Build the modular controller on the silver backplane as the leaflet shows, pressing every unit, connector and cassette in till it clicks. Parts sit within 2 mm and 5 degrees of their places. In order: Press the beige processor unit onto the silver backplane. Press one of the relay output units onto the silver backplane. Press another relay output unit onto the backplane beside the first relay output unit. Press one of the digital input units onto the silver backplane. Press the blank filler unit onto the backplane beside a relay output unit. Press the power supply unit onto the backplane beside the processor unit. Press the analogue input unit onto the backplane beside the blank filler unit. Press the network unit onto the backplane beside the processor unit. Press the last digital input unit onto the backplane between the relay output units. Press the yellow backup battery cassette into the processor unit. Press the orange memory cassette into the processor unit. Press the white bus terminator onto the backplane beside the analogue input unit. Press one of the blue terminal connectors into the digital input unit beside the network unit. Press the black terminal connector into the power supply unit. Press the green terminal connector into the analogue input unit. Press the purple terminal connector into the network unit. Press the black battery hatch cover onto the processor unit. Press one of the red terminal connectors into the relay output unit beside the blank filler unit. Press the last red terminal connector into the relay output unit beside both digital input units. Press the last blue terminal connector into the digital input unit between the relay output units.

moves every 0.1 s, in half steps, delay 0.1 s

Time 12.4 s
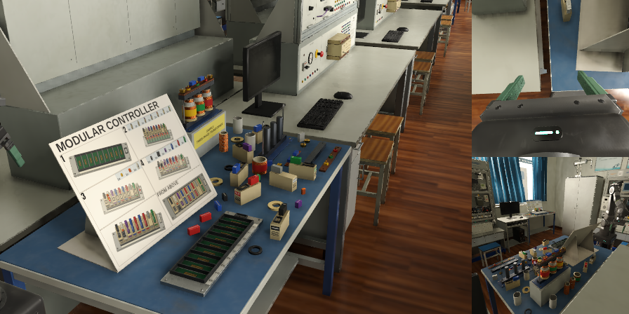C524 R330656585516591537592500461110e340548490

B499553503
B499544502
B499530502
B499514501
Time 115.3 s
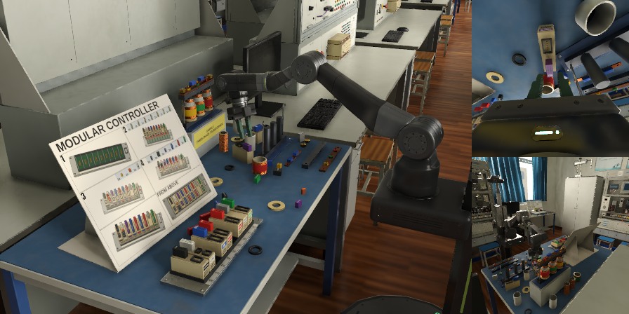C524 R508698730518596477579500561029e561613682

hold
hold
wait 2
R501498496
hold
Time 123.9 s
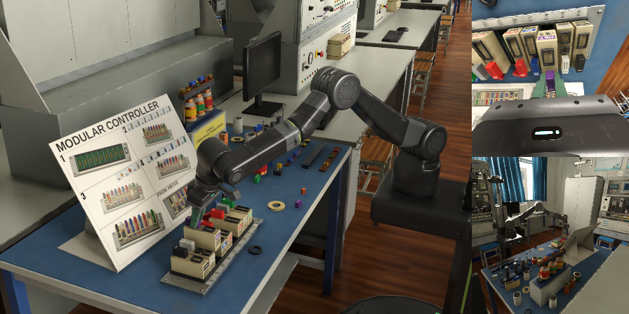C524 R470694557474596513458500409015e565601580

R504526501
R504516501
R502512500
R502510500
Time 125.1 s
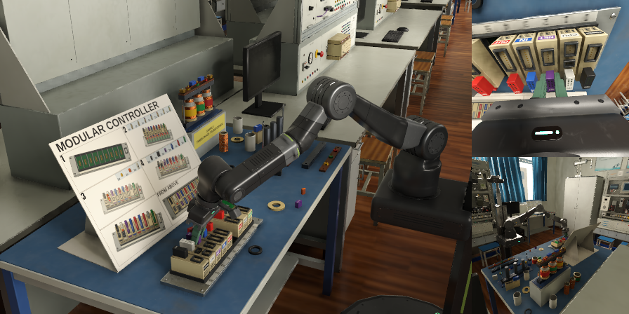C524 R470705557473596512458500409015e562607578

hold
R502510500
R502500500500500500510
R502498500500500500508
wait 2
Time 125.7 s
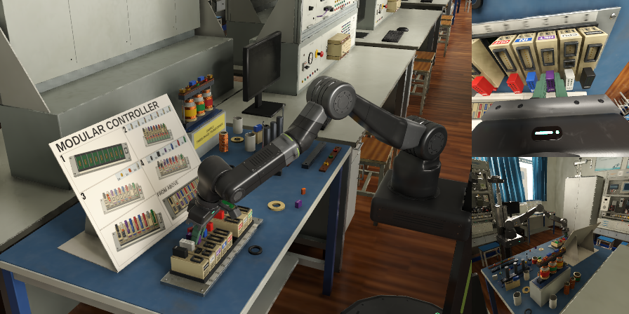C524 R470705557473596512458500409015e562607578

hold
hold
R503496503
hold
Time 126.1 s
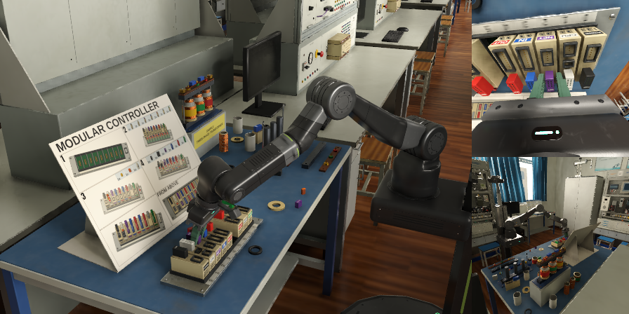C524 R470705557473596512458500409023e562607578

hold
hold
R502482500
R502460500
R503424503498506500500
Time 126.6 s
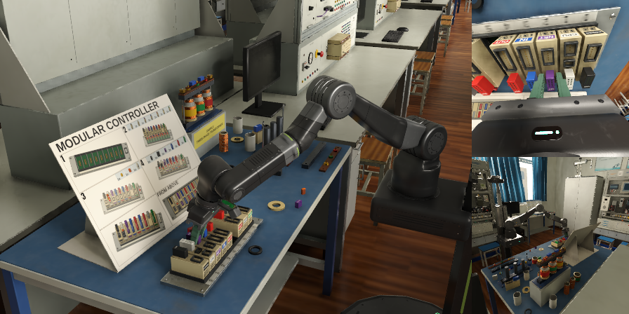C524 R470704557474596513458500409023e563606578

R506398512498516500500
R512392538500522500500
R517404566500524500500
R523434596500526500500
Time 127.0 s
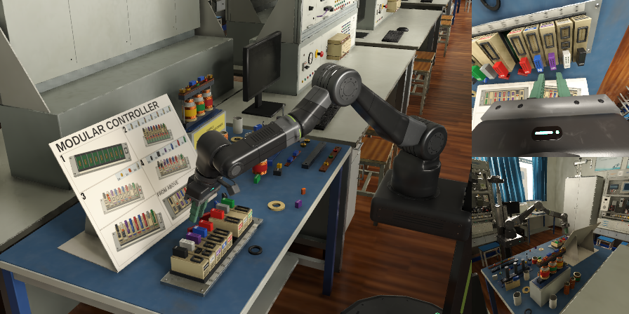C524 R470688559475596514451499413023e567597582

R528466616500526498500
R530488626500526498500
R530496626500526500500
R532498627500526500500
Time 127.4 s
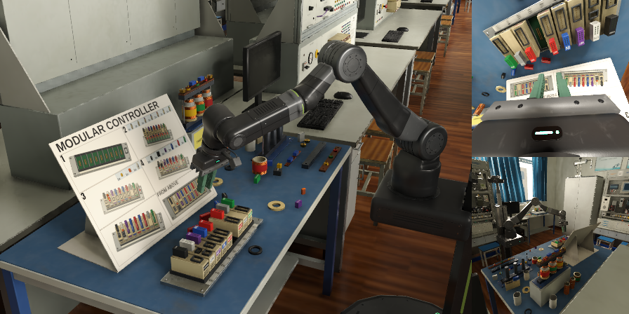C524 R476677583478596518434500425023e571584594

R532498627500526498503
R531498629500526498500
R532500627500526500500
R530498626500526500500
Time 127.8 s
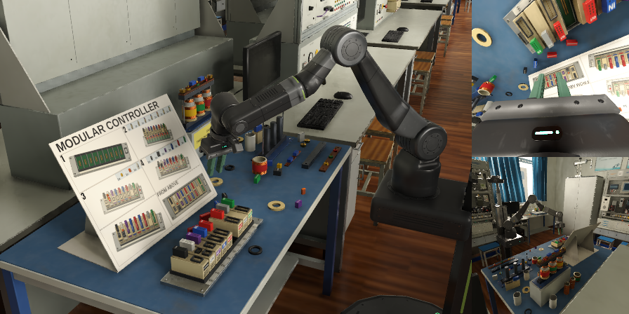C524 R482677611483596522421500439023e573577606

R530498626500526500500
R530498626500526500500
R532500627500526498500
R532500627500526498500
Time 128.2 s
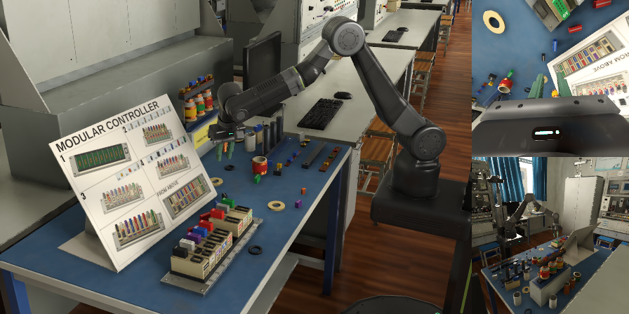C524 R488677638487596524411499455026e575574619

R530498624500526500500
R532498625500526500500
R532500627500526500500
R532500627500526500500
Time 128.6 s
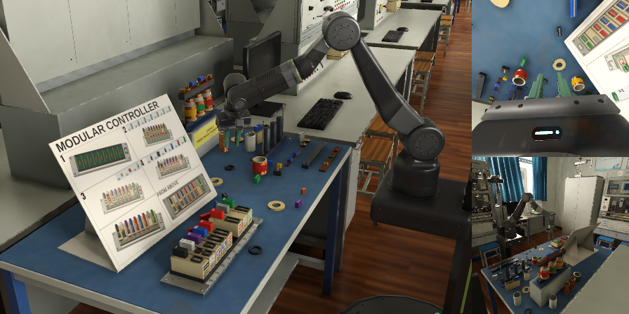C524 R495677664493596525404500473026e576573631

R530498624500526500500
R530498624500526500500
R530500624500526500500
R530500624500526500500
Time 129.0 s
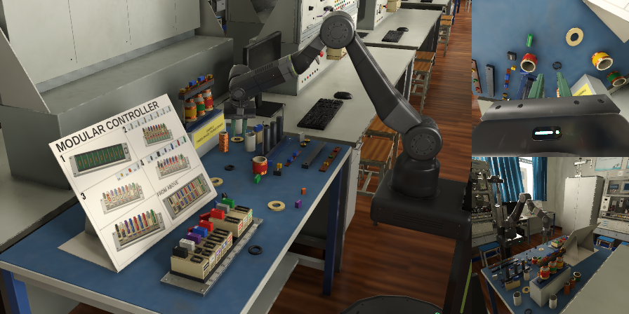C524 R500677688497597525401500490026e575574644

R530500624502526500503
R532498625502526500500
R530500624500526500500
R530500624500526500500
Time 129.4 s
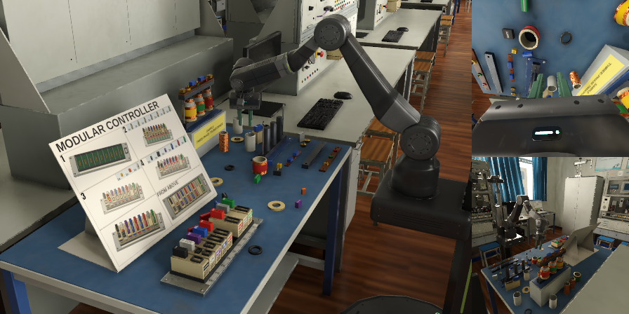C524 R506678715502597525400500510026e574579657

R530500624500526500500
R531498622500526500500
R531498622500526500500
R529500622500526500500
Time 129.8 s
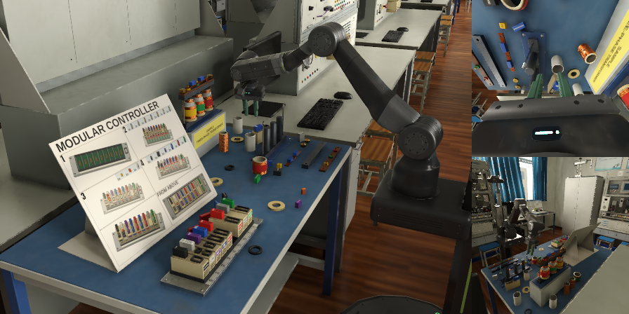C524 R514678745508597523405500531029e573588673

R529504622502526500500
R527518619502526500500
R528536609500524500500
R522566581500524500500
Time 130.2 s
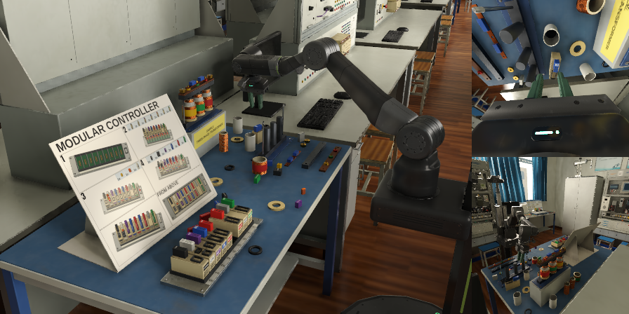C524 R520679772512597521413500549029e571606689

R513584548502522500500
R506570520502516500500
R503542505502510500500
R502520499
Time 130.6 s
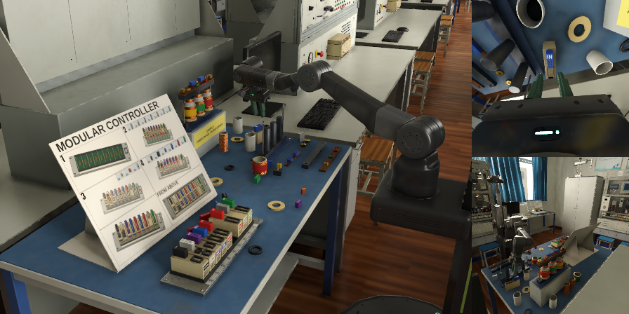C524 R523695784515597518422501562029e569626699

R501510496500502500500
hold
hold
hold
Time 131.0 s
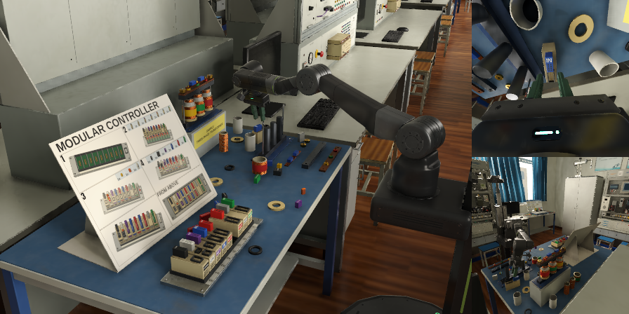C524 R523698784516597518423500564029e568629700

hold
hold
R501498496
R499498494
R500498492
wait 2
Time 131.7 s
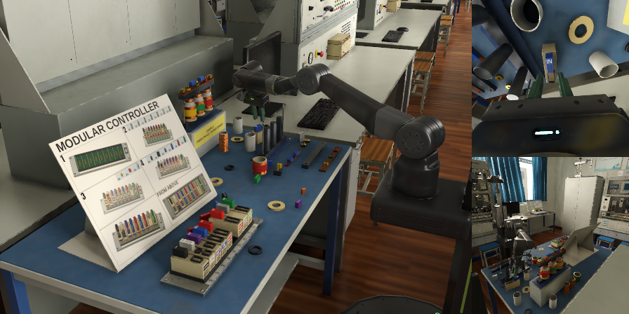C524 R523698784516597518423501564029e568628700

R500500498
R501506496
R499514494
R499520494
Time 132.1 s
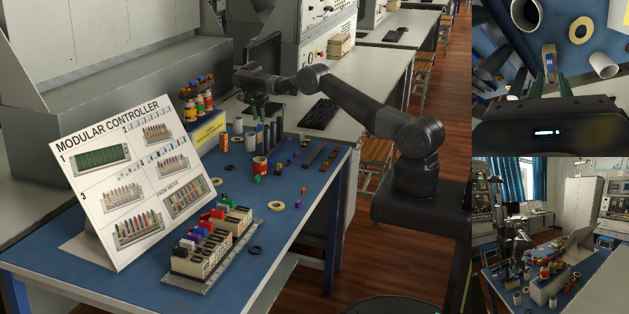C524 R522698784516597518423500564029e568628699

R499524494
R499526496
R501524496
R500522498
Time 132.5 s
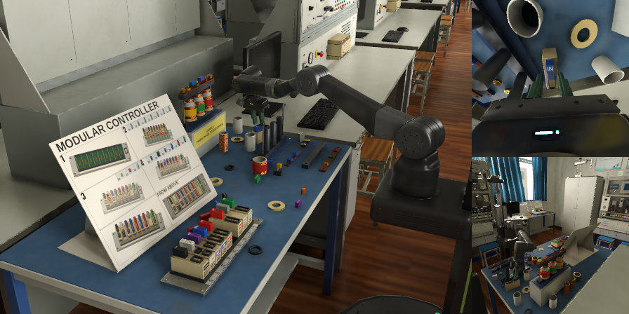C524 R522704783516597518423501564029e567630700

R500518498
R501512496
hold
hold
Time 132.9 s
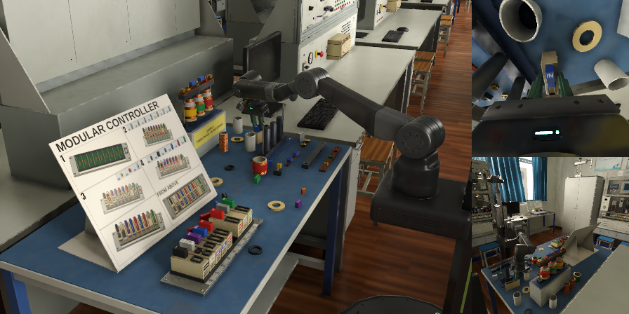C524 R522708783516597518423501564029e567632700

R502498499500500500471
hold
hold
R501496496
